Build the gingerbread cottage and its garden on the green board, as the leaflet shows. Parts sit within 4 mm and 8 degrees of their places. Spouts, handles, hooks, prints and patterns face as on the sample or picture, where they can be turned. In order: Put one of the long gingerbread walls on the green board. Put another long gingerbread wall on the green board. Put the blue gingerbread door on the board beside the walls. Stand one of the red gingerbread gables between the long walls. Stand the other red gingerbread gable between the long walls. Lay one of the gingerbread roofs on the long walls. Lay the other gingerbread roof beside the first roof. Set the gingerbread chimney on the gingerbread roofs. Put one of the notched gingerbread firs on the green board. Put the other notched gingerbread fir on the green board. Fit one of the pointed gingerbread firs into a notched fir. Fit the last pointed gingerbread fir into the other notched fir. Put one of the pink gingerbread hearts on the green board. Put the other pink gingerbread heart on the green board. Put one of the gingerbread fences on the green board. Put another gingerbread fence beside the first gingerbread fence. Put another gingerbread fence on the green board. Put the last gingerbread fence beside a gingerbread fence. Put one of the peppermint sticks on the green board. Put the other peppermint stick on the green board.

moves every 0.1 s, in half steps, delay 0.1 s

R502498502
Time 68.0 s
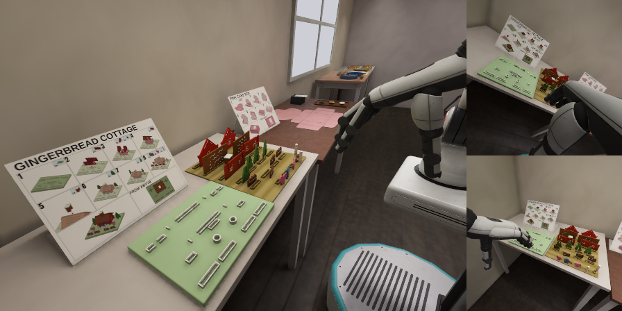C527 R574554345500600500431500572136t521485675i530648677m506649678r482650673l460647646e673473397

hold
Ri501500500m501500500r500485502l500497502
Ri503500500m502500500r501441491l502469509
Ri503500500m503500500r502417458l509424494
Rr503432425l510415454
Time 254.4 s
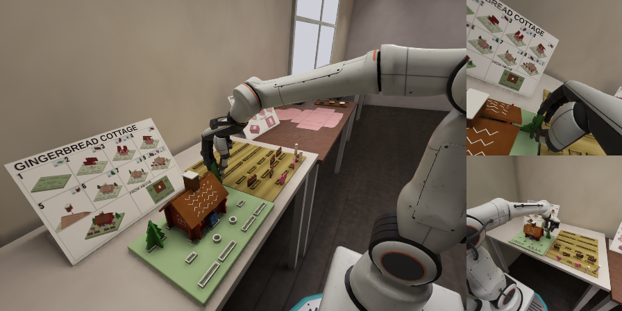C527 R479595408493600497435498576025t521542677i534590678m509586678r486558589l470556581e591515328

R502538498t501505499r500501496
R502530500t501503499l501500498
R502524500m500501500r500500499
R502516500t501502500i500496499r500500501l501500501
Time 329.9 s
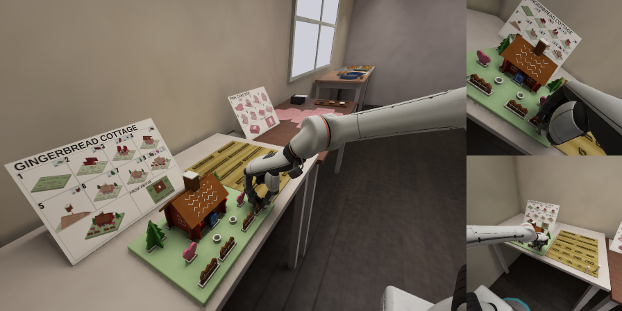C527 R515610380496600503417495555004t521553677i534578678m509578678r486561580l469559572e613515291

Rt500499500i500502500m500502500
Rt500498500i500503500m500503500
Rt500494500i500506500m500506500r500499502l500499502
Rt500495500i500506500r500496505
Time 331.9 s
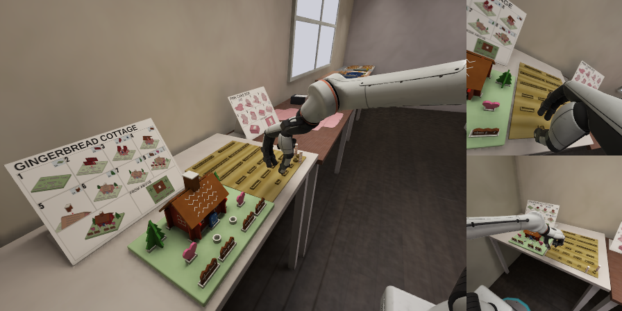C527 R533591406497600505456494589029t521541676i534592678m509592677r486557594l470555585e612515291

R544504561502536498500
R544504563500536498500
R544504563501536496500
R544506561503536497500
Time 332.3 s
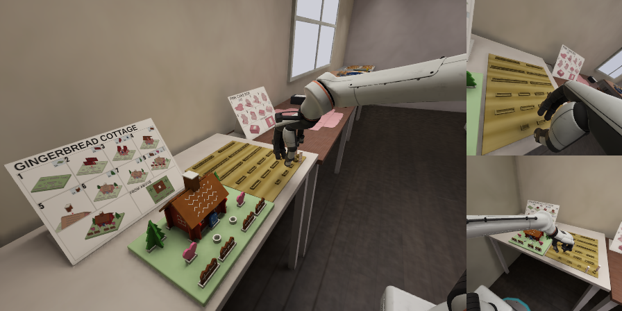C527 R543591421499600505484495599029t521541676i534592678m509592678r486557594l470555585e607515298

R544506561502538498500
R546506563502538498500
R546504563502536498500
R544506561500536498500
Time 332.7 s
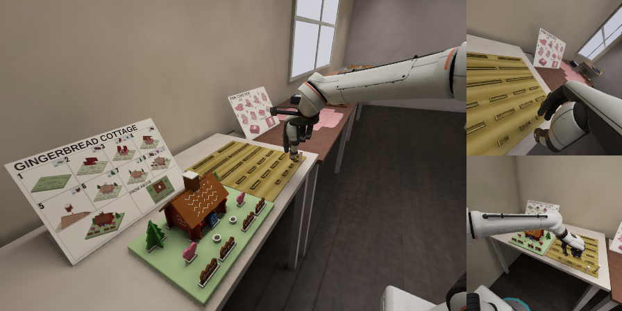C527 R553592435500600506512495599029t521541676i534592678m509592678r486557594l470555585e602515307

R544508561501536496500
R544510563503536497500
R542510560502536498500
R541510556500534498500
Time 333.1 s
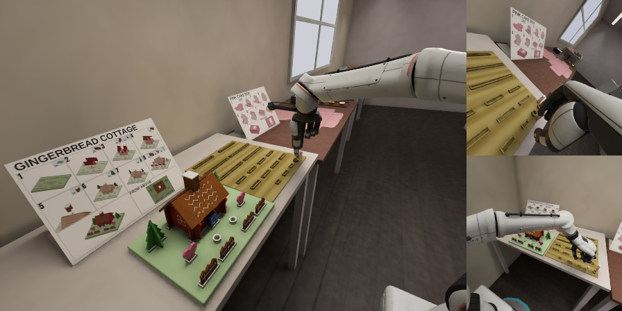C527 R562594448502600505538494592029t521541676i534592678m509592678r486557594l470555585e597518320

R537512549500530498500
R527512536502522498500
R518512522502514498500
R510508510
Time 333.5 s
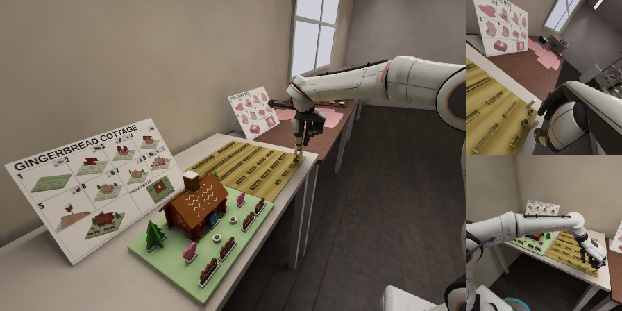C527 R569596457503600505554494584029t521541676i534592678m509592678r486557594l470555585e594522329

R503506503500502498500
R500502500
hold
hold
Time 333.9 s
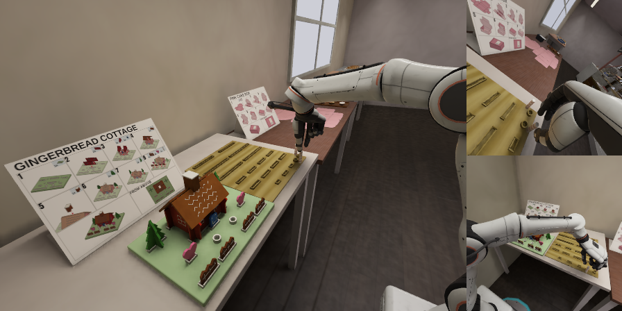C527 R569597457504600505555494584029t521541676i534592678m509592678r486557594l470555585e594522330

hold
hold
hold
hold
R501498496
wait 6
R502516500500502502500
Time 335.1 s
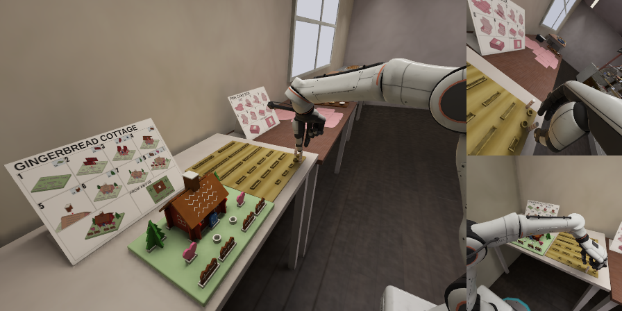C527 R569597457504600505554494584029t521541676i534592678m509592678r486557594l470555585e594522329

R502536502
R502544500
R500536498502500500500t500503500i500498500m500498500
R500520498t500505500i500496500m500496500
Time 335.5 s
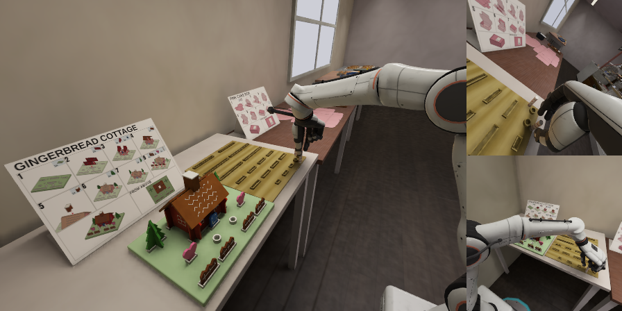C527 R569605458503600505555494583029t521541676i534592678m509592677r486557594l470555585e593523331

R500510498i500496500
R500502498t500504500i500495500m500496500
Rt500504500i500495500m500496500
Rt500504500i500495500m500496500
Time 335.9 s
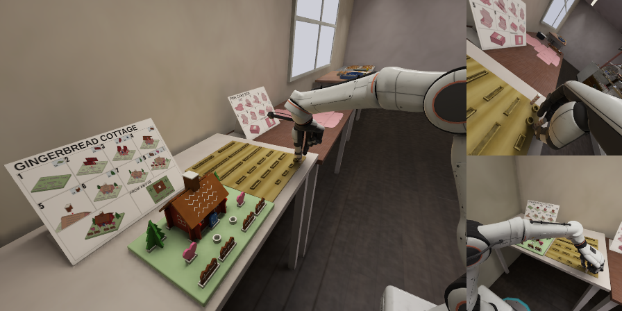C527 R569607458503600505555494583018t521547677i534586678m509587678r486557594l470555585e593523331

Rt500504500i500495500m500496500
Rt500504500i500495500m500496500
Rt500504500i500495500m500496500
Rt500504500i500495500m500496500
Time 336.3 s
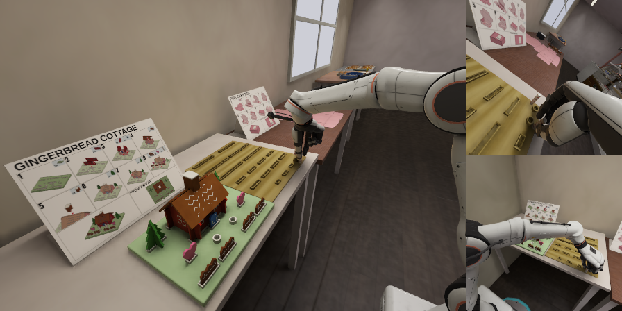C527 R569607458503600505555494583007t522552677i534580678m509582678r486557594l470555585e593523331

Rt500504500i500495500m500496500
Rt500501500i499499500m501500500
Rt500505498i499498499m500499499r500500498l501501498
R500498498t501508497i499497498m500497498r500500496l501501496
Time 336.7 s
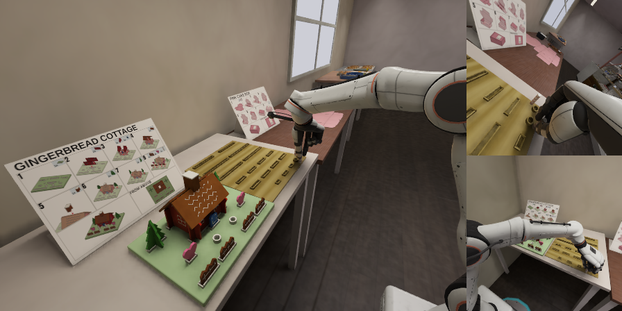C527 R569607458503600505555494583004t522553677i534577679m509580678r486557594l470555585e593523331

R500482498t501510497i499496498m499495498r500500496
R497466493i499496498r500500496l501501496
R481460475i499495498r500500496l501501496
R463468451m500495498r499500496
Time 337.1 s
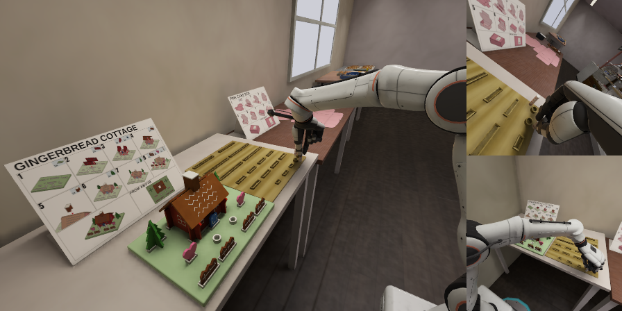C527 R568603457503600505555494583001t522556676i534576678m508579678r486557589l470557580e593522329

R447476431r499501496l500501497
R437484421i499496499r500501496l500501497
R432488416
R432492416r500501496l500501497
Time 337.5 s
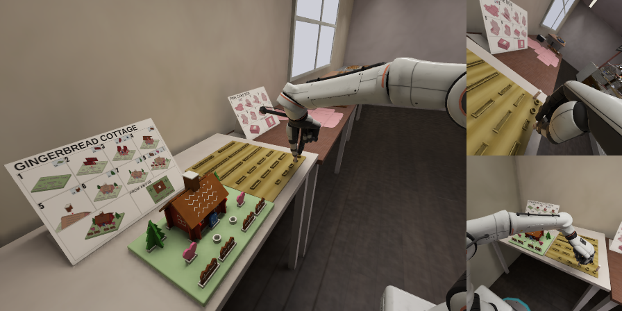C527 R556598442503600506555493583001t522556676i534576678m509579678r486558584l470558576e593519319

R432494418
R432494416
R432496416r499502498l500501499
R432494416
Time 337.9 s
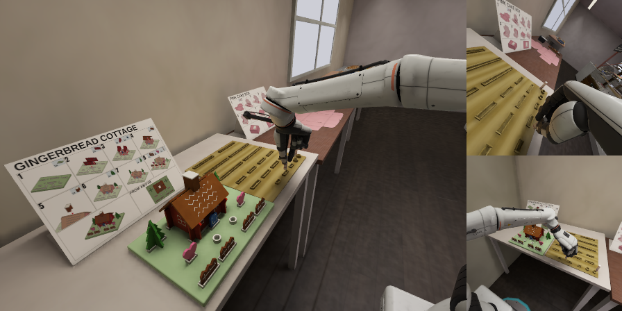C527 R541597424503600507555493583001t522556676i534576678m509579678r486559581l469559573e593517313

R430496415496500501500
R432496416
R432496416
R432494416
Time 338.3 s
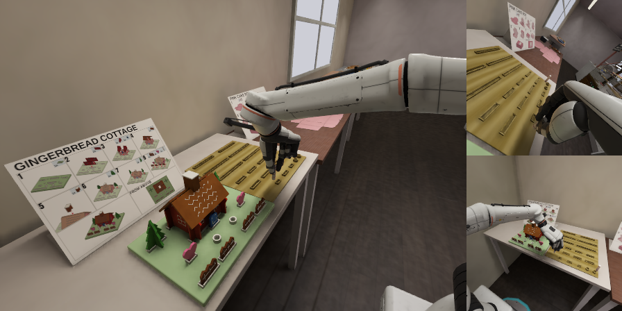C527 R528596408503600506556493583001t522556676i534576678m509579678r486560579l469560572e592517310

R432494418
R432496418
R432498418
R432496416
